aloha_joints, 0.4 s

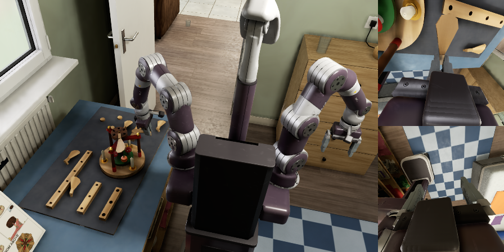R joints 53 0 7 128 1 46 -54, 222 -380 302, 0 0 -100, 0 -100 0, 94. L joints 48 21 39 97 34 21 8, 341 447 106, 20 -10 -97, 98 -4 21, 11. Torso joints 666. Base. Camera -796 50 1166, 75 13 -65, 21 -98 5
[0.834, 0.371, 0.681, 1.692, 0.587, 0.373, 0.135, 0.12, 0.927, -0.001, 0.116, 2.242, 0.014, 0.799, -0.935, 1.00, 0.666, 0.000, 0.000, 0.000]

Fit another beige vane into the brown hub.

[0.990, 0.109, 0.585, 1.863, 0.414, 0.462, 0.147, 0.00, 0.927, -0.001, 0.116, 2.242, 0.014, 0.799, -0.936, 1.00, 0.666, 0.000, 0.000, 0.000]
